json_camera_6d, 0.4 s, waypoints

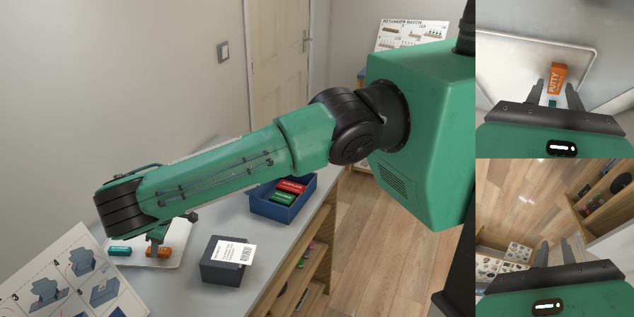R 627 -1 1291, -5 61 79, -95 22 -23, 26. L -246 270 1127, -21 81 55, -16 52 -84, 46. Base. Camera 1649, -7 -85 -52
{"right": {"position": [0.627, -0.001, 1.291], "rotation": [0.319, 0.762, -0.564, -0.946, 0.224, -0.233], "gripper": 0.026}, "left": {"position": [-0.246, 0.270, 1.127], "rotation": [0.964, 0.263, -0.022, -0.162, 0.523, -0.837], "gripper": 0.046}, "base": [0.000, 0.000, 0.000]}

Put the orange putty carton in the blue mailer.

{"right": {"position": [0.627, -0.001, 1.292], "rotation": [0.319, 0.762, -0.564, -0.946, 0.224, -0.233], "gripper": 0.026}, "left": {"position": [-0.245, 0.285, 1.135], "rotation": [0.964, 0.264, -0.021, -0.161, 0.524, -0.837], "gripper": 0.046}, "base": [0.000, 0.000, -0.001]}
